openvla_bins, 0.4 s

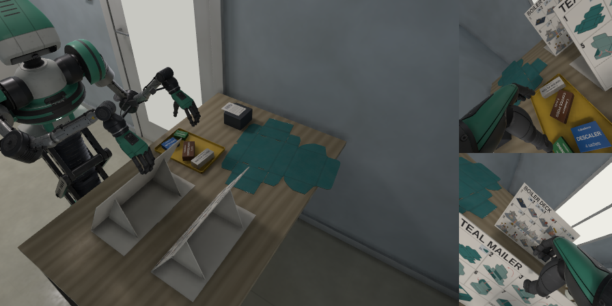R -312 33 1156, -8 69 72, 86 41 -30, 56, tips 15 12 125, 20 83 126, 4 84 125, -12 85 122, -28 86 109. L -214 -160 1544, 0 73 69, -81 -40 43, 96, tips 15 12 123, 21 -106 124, 4 -106 125, -13 -107 122, -28 -104 102. Base. Camera 1931, -1 -73 -69

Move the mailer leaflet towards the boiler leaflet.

128 128 128 128 128 128 159 128 128 128 128 128 128 128 128 128 128 128 128 128 128 128 148 121 156 127 126 126 255 128 128 128 128 128 128 128 128 128 128 128 128 128 128 128 128 128 128
